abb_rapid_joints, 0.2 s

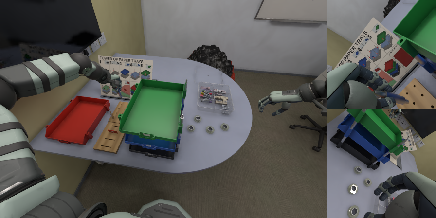R joints 138 34 -6 69 -35 -61 -64, 549 -351 306, 0 -1 -100, 39 92 -1, 31, tips 13 17 104, 20 61 105, 5 61 105, -9 34 55. L joints 131 47 39 84 43 -6 -49, 611 357 264, 1 -1 -100, -100 -4 -1, 6, tips 13 -28 104, 20 -46 105, 6 -47 106, -8 -34 49. Torso joints 726. Base. Camera 132 15 707, 65 12 -75, 19 -98 0
T_ROB_R: MoveAbsJ [138.3,34.4,-6.2,68.8,-35.0,-61.0,-64.4], vmax, fine, tool0;
T_ROB_R: g_MoveTo 30.7;
T_ROB_R: Set_thumb [12.8,17.5,104.0];
T_ROB_R: Set_index [20.4,60.7,105.3];
T_ROB_R: Set_middle [5.4,60.7,105.0];
T_ROB_R: Set_ring [-8.6,34.0,55.3];
T_ROB_L: MoveAbsJ [131.1,47.0,39.4,84.1,42.6,-5.8,-49.1], vmax, fine, tool0;
T_ROB_L: g_MoveTo 6.0;
T_ROB_L: Set_thumb [12.9,-27.8,104.2];
T_ROB_L: Set_index [19.7,-46.1,105.4];
T_ROB_L: Set_middle [5.7,-46.8,105.6];
T_ROB_L: Set_ring [-8.3,-33.7,49.1];
Set_torso [725.6];
Set_base [0.0,0.0,0.0];

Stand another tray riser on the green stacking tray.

T_ROB_R: g_MoveTo 31.1;
T_ROB_R: Set_thumb [12.5,17.6,104.0];
T_ROB_R: Set_index [20.4,60.8,105.3];
T_ROB_R: Set_middle [5.2,61.2,104.9];
T_ROB_R: Set_ring [-8.6,34.0,55.4];
T_ROB_L: MoveAbsJ [131.8,40.0,41.1,77.4,44.3,-12.7,-49.2], vmax, fine, tool0;
T_ROB_L: g_MoveTo 0.0;
T_ROB_L: Set_thumb [13.9,-41.6,99.3];
T_ROB_L: Set_index [18.2,-39.2,102.9];
T_ROB_L: Set_middle [5.1,-39.0,102.2];
T_ROB_L: Set_ring [-8.3,-34.7,48.1];
Set_base [-0.2,0.0,0.0];
